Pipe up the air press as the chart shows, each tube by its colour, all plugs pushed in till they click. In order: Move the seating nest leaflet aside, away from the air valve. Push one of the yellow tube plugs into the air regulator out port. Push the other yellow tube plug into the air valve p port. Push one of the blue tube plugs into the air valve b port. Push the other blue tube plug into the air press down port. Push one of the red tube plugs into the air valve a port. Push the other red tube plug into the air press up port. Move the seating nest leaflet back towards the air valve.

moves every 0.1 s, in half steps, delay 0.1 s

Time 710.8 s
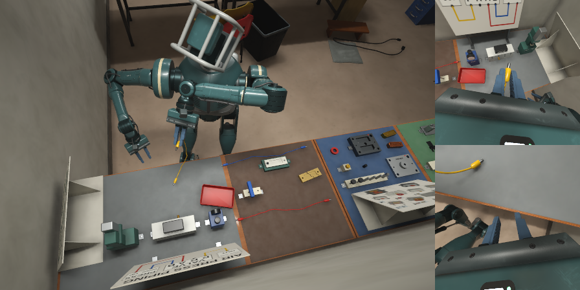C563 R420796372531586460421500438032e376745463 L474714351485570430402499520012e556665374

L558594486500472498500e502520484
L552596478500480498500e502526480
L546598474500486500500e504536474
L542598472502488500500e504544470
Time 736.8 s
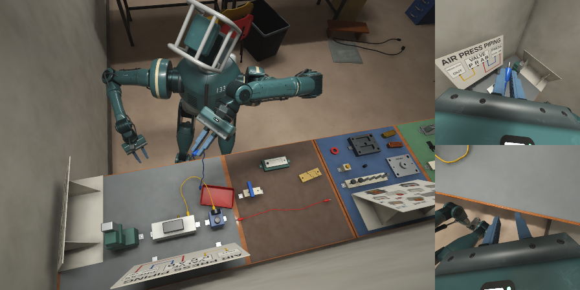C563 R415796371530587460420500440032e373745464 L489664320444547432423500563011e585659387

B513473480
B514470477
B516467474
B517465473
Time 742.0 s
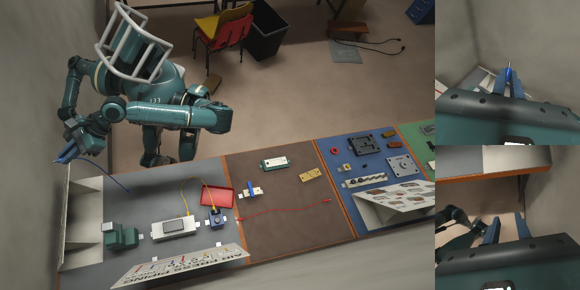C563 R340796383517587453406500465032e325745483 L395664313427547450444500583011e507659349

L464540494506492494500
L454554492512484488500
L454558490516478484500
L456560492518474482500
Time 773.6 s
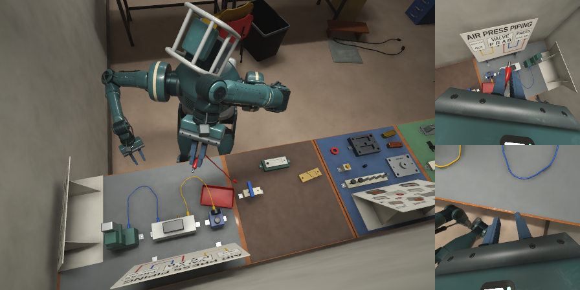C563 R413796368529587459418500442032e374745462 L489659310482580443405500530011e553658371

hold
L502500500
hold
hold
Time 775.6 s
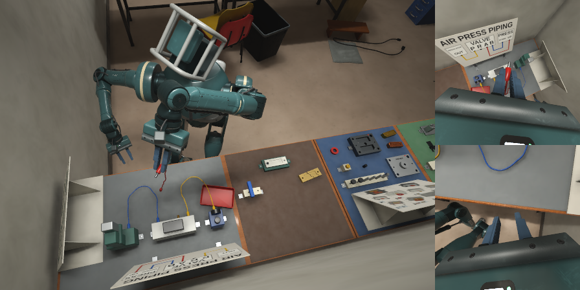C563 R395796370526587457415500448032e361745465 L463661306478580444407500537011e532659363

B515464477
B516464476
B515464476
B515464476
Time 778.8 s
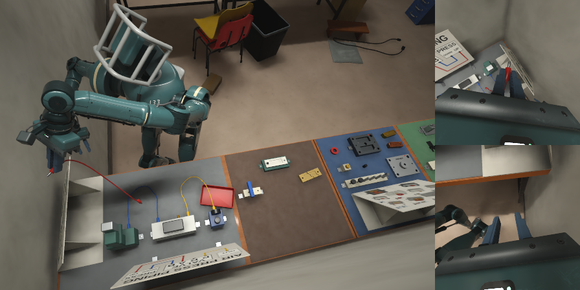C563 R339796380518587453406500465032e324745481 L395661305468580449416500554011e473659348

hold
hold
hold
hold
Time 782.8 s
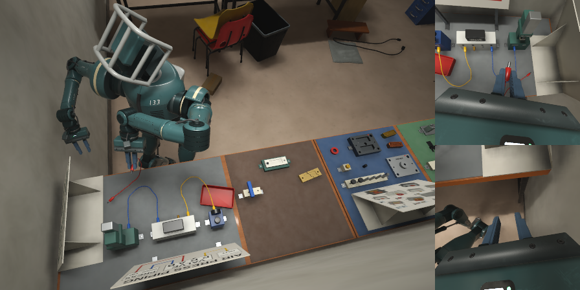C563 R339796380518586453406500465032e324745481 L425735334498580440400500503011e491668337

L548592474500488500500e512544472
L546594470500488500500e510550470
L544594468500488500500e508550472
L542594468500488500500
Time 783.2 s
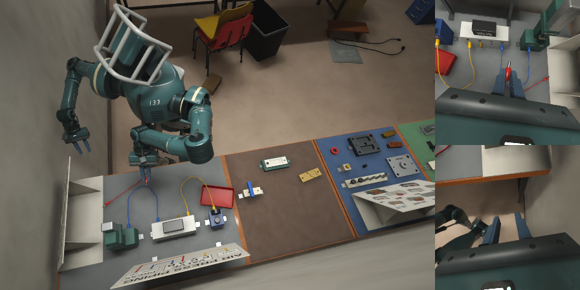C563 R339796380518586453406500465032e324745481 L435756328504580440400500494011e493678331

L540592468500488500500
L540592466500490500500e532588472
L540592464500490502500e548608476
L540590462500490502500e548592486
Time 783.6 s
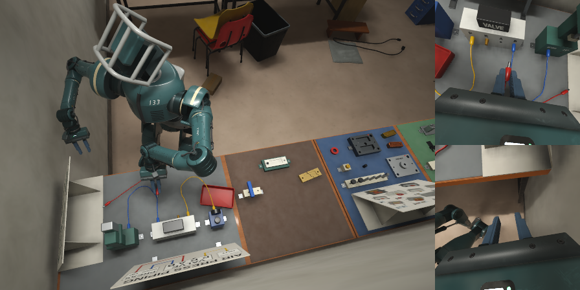C563 R339796380518586453406500465032e324745481 L444777320509580440401500486011e496693325

L536584460500490500500e540584496
L526562460e530560502
L518538464e520528504
L508516478
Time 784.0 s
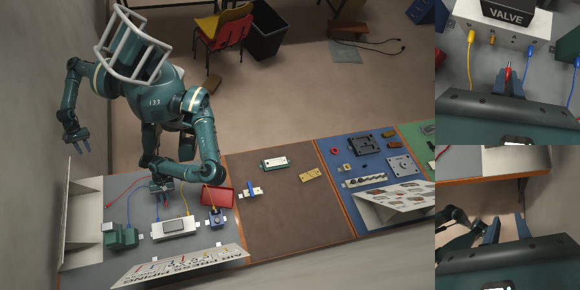C563 R339796380518586453406500465032e324745481 L452795312513580441402500479011e505711323

L502504492
hold
L500500500
L500500498
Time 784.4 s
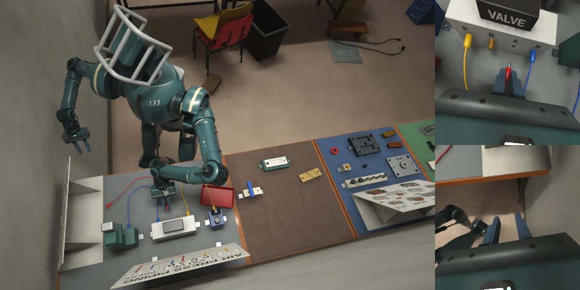C563 R339796380518586453406500465032e324746481 L453797309513580441402500479011e507712323

L502500484500498500500
L504500468
L506500462
L506500466
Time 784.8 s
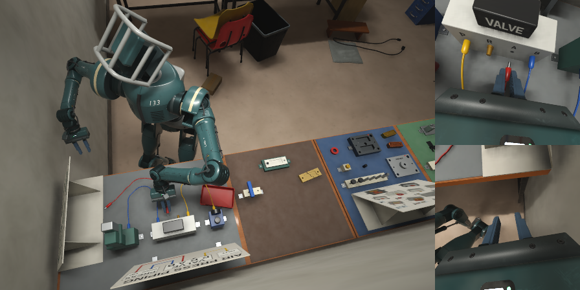C563 R339796380518587453406500465032e324746481 L454797304513580441402500478011e508712324

L504500476
L502500484
L504500484
L504500484
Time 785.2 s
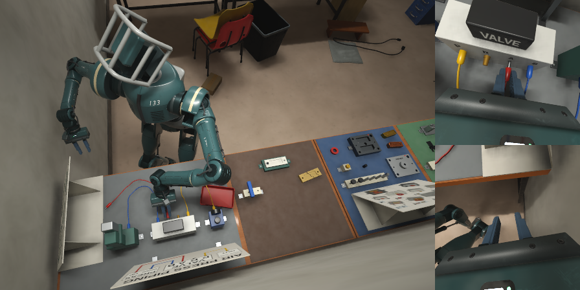C563 R339796380518587453406500465032e324746481 L454797299513580441402500478011e509711324

L502498488e502492500
Le498494500
hold
hold
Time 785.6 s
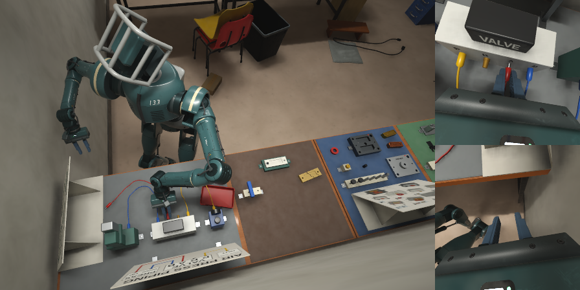C563 R339796380518586453406500465032e324745481 L455797298513580442402500478011e510711324

L504498478e510508502
L506498466e518516504
L508500458e516512504
L510500454
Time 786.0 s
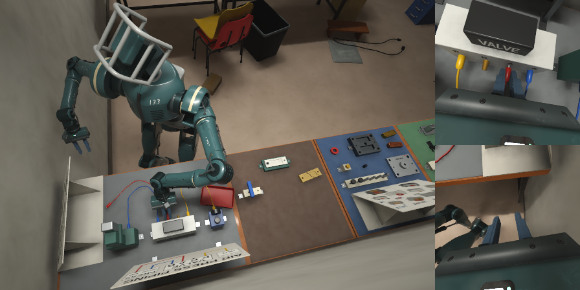C563 R339796381518586453406500465032e324745481 L455797297513582444402500479011e512713325

L510500452
L510500450
hold
hold
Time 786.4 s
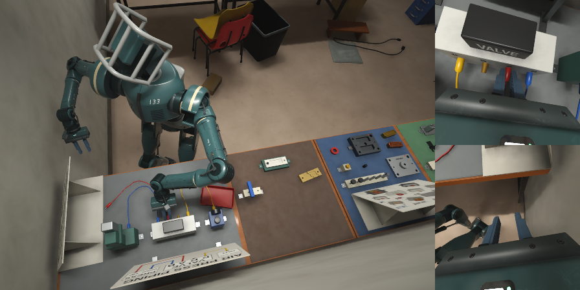C563 R339796381518586453406500465032e324745481 L455797296512582445402501479011e513713325

L506500470
L504500482
L500500494
L498498502
L498498504
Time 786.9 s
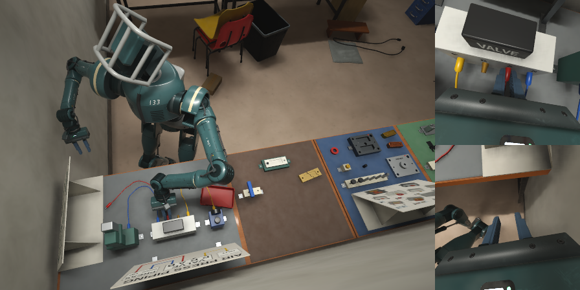C563 R339796380518587453406500465032e324745480 L455797296513581442402500478011e512714325

hold
hold
L500498502500500500513
L498494502
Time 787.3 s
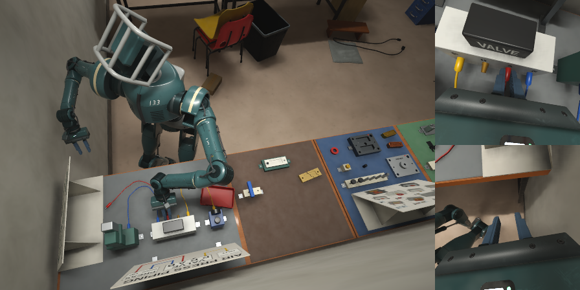C563 R339796380518587453406500465032e324745480 L455797296513580441402500478013e512714325

L492478516500504500500
L482462534498508500500
L456458544498520500500e480478496
L428464543498532500508e460476490
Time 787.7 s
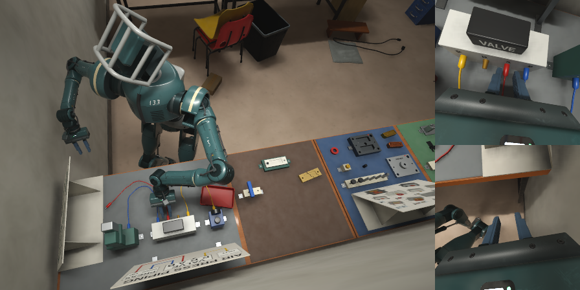C563 R339796380518587453406500465032e324745481 L452791301510580440401500483024e511710325

L410474537498536500500e448482486
L402484533496538502500e440490486
L400492531496538502500e432498491
L398494531498538500500e436500492
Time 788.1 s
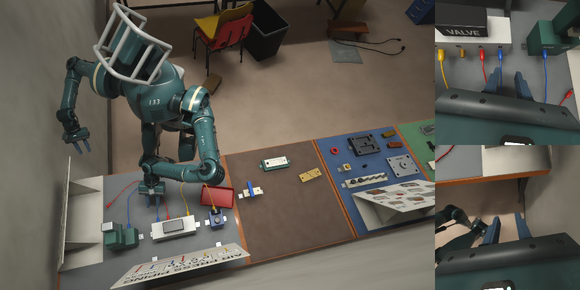C563 R339796380518587453406500465032e324745481 L432786309492578438401499511032e498708322

L398494529498538500500e434500497
L398494527496540502500e440498498
L398498527496540502500e442500500
L398500527498538502500e438502504
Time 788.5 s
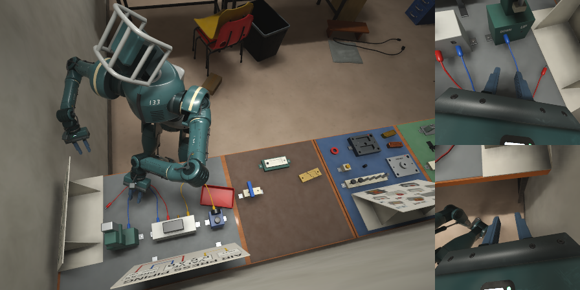C563 R339796380518587453406500465032e324745481 L413785315477577440407499536032e487708322

L396504525498538502500e440506506
L400510521498534500500e440514508
L424526507498522500500e450522508
L452536492e466528506
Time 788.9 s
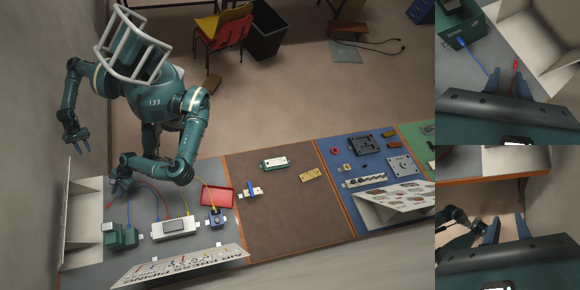C563 R339796380518587453406500465032e324745481 L390786320461576448420500560032e473709323

L478528490500502502500e480520504
Le498506500
hold
hold
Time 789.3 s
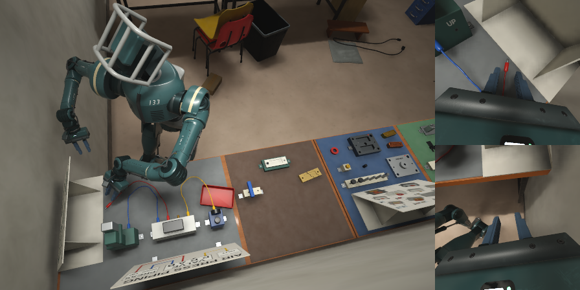C563 R339796380518587453406500465032e324744481 L384791319458575449422500563032e468713324

hold
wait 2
L502500500
hold
hold
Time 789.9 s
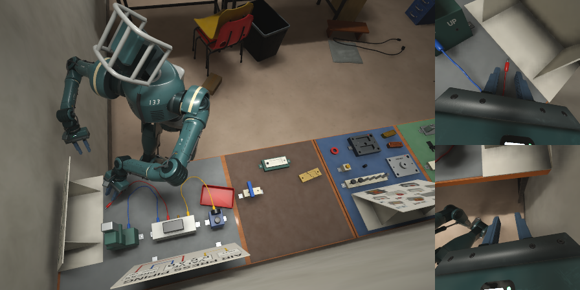C563 R339796380518587453406500465032e324745481 L384791319458575449422500563032e469713324

hold
L490524490
L480548480500498500500
L476560476
L478558474500498500494
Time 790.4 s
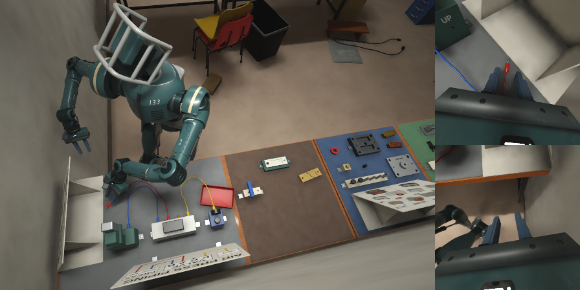C563 R339796380518587453406500465032e324745481 L382797317459575449422500563032e467717325

L484546480500498500500e478530510
L490530486
L494514494
hold
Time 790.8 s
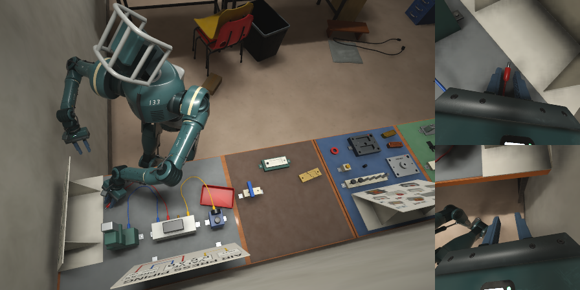C563 R339796380518587453406500465032e324745481 L378806312459575448421500562026e462724327

hold
hold
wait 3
L498502498500500500474
hold
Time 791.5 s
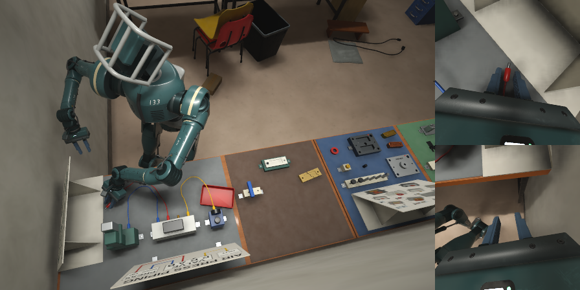C563 R340796380518586453406500465032e324745481 L378807312459575448421500561026e462725327

hold
hold
hold
hold
L502478498500494500500
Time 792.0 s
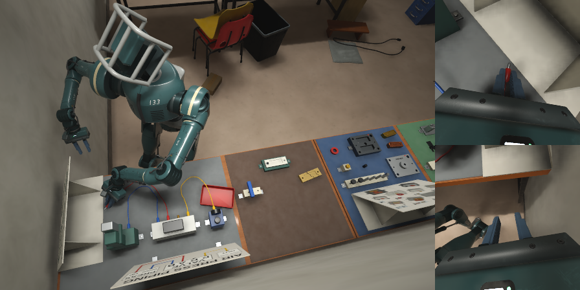C563 R339796380518586453406500465032e324745481 L378807312459575448421500561012e462725327

L504454496500486500500
L510446490500470500500
L520454482500452500500e478476506
L528468472500444500500e476488508
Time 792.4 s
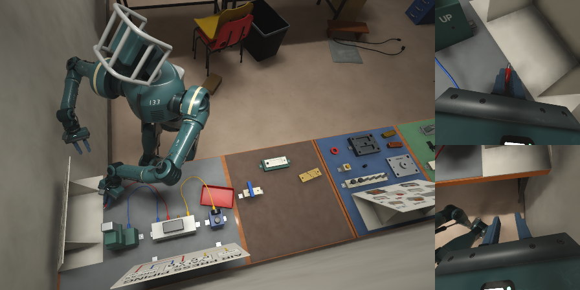C563 R339796380518587453406500465032e324745481 L380798311469575442412500547012e462721327

L534478464500444500500
L540490460500444500500
L542496458500444500500
L540502456500448498500
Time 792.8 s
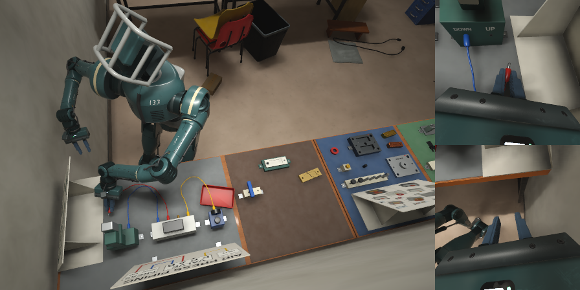C563 R339796380518587453406500465032e324745481 L387794303495575434400499506012e458720328

L538506456500454498500
L530512454498472500500
L518518456
L508512472
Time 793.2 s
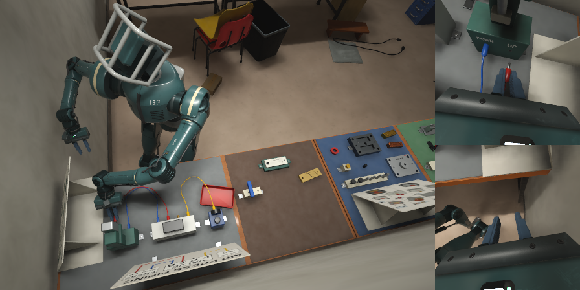C563 R339796380518587453406500465032e324745481 L395796292514575435402500479012e456725329

L502504490500500500500
L500500500
hold
hold
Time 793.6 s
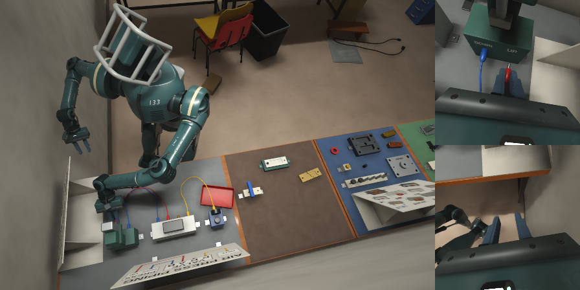C563 R339796380518587453406500465032e324745481 L395797290514575435402500479012e456725329

hold
L504498490
L508498480
L506500478
L504500484
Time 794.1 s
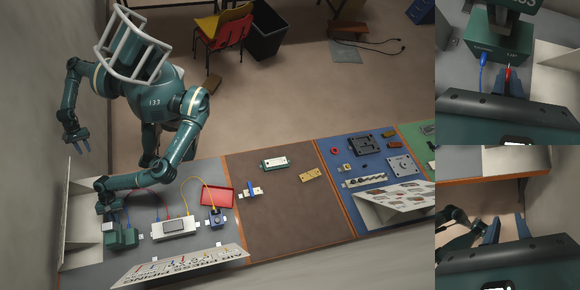C563 R339796380518587453406500465032e324745481 L396797288514575435402500479012e457725329

L502500486
L504500484
L502500488
hold
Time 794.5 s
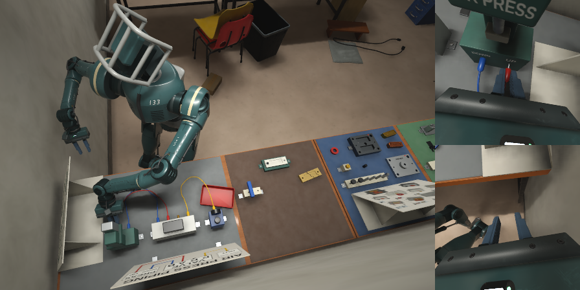C563 R339796380518586453406500465032e324745481 L397797285514575436402500479012e457725329

hold
L504498480
L508498468
L508498462
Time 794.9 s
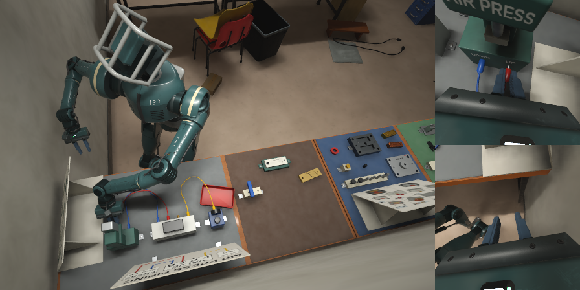C563 R339796380518586453406500465032e324745481 L397797284514576437402500479012e457725329

L510498456
L510498456
L510500454
hold
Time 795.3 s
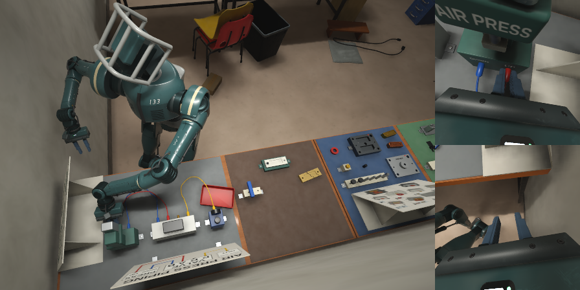C563 R339796381518586453406500465032e324745481 L397797282514577438402501479012e458726329

hold
hold
L506498474
L504498484
L502498494
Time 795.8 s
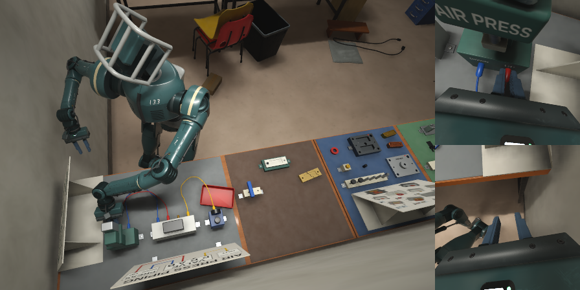C563 R339796380518586453406500465032e324745481 L397797282514577437402501479012e458726329

L500498502
L500498504
hold
hold
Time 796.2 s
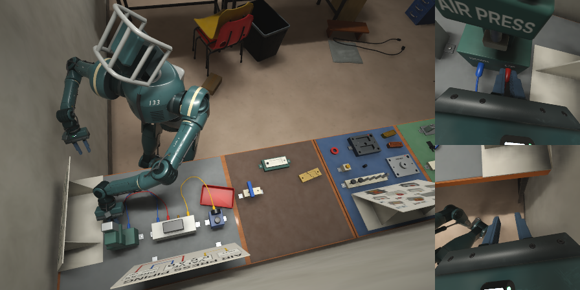C563 R339796380518587453406500465032e324745480 L397797282514575435402500479012e458726329

L500498500500500500513
L500494502
L496476516
L492456532500500504500e508466492
L488428534502502512500e520450486
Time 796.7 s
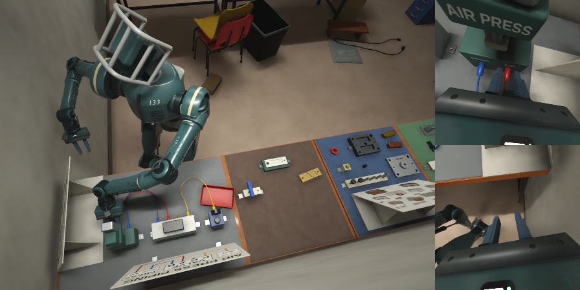C563 R339796380518587453406500465032e324745481 L397795284514575436402500479025e458724328

L488408528504502516526e532442484
L486396520504502520500
L488392512504502522500
L488394508506502522500
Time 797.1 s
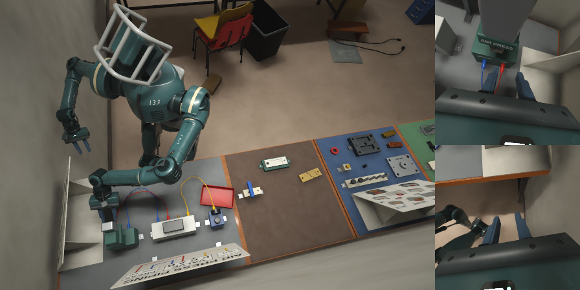C563 R339796380518587453406500465032e324745481 L394776290504577437403489480042e464712325

L488392506506502520500
L486392504504502520500
L486392504504502520500
L482394504506502522500e518454506
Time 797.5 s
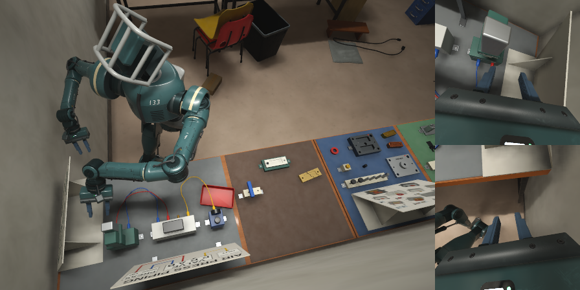C563 R339796380518587453406500465032e324745481 L391749292488579440406472481051e473700324

L472396506504502522500e508458508
L452408514504502522500
L434430523504504520500
L420478525504504518500
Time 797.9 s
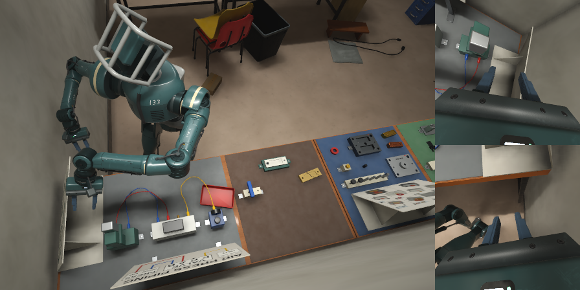C563 R340796380518587453406500465032e324745481 L383728294474579444411458481051e471693327

L418520525504502516500
L440544518502500512500
L470546510
L490530504
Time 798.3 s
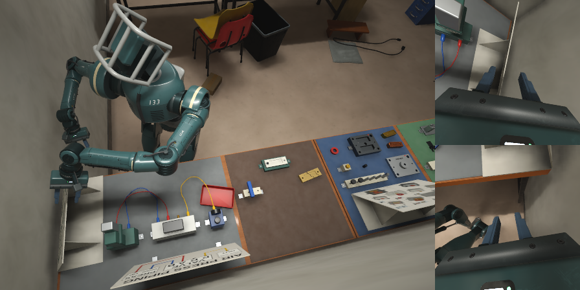C563 R339796380518587453406500465032e324745481 L368732299466577446416450481051e462698328

hold
hold
hold
hold
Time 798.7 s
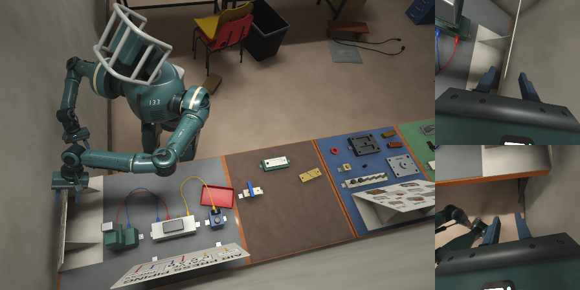C563 R339796380518587453406500465032e324745481 L368734299466577446416450481051e462698328

L498502500500500500490
L490516498
L482532496
L478540494
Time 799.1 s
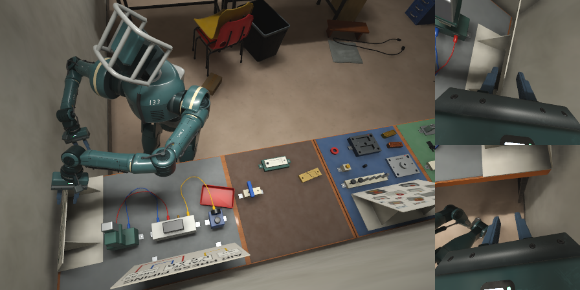C563 R339796380518587453406500465032e324745481 L366737299466577446416449482041e461699328

L478540494
L478540496
L480536496
L486522496
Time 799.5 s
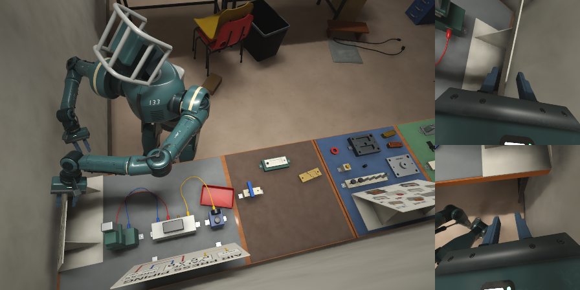C563 R339796380518587453406500465032e324745481 L361746298466577446416450481041e456704330

hold
hold
L500498502500500500460
hold
